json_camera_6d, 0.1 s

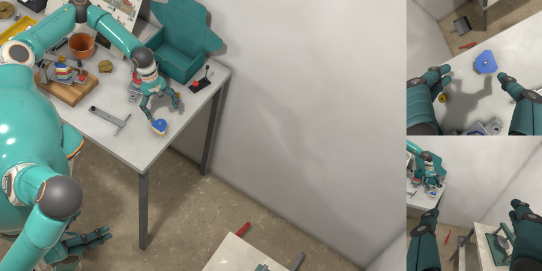R -294 228 1366, 72 -47 51, 66 24 -71, 126, tips 0 -75 146, 12 74 147, -12 74 147. L -151 -95 1924, 22 72 66, -89 43 -17, 85, tips 0 52 145, 12 -50 147, -12 -51 146. Base. Camera 1629, 10 -56 -83
{"right": {"position": [-0.294, 0.228, 1.366], "rotation": [-0.211, -0.850, -0.483, 0.661, 0.240, -0.711], "gripper": 0.126, "thumb": [0.000, -0.075, 0.146], "index": [0.012, 0.074, 0.147], "middle": [-0.012, 0.074, 0.147]}, "left": {"position": [-0.151, -0.095, 1.924], "rotation": [0.408, 0.548, -0.730, -0.885, 0.433, -0.170], "gripper": 0.085, "thumb": [0.000, 0.052, 0.145], "index": [0.012, -0.050, 0.147], "middle": [-0.012, -0.051, 0.146]}, "base": [0.000, 0.000, 0.000]}

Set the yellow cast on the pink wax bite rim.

{"right": {"position": [-0.294, 0.228, 1.366], "rotation": [-0.211, -0.849, -0.484, 0.661, 0.241, -0.711], "gripper": 0.126, "thumb": [0.000, -0.075, 0.146], "index": [0.012, 0.074, 0.147], "middle": [-0.012, 0.074, 0.147]}, "left": {"position": [-0.153, -0.081, 1.921], "rotation": [0.243, 0.582, -0.776, -0.968, 0.196, -0.156], "gripper": 0.086, "thumb": [0.000, 0.052, 0.145], "index": [0.012, -0.051, 0.147], "middle": [-0.012, -0.051, 0.146]}, "base": [0.000, 0.000, 0.000]}
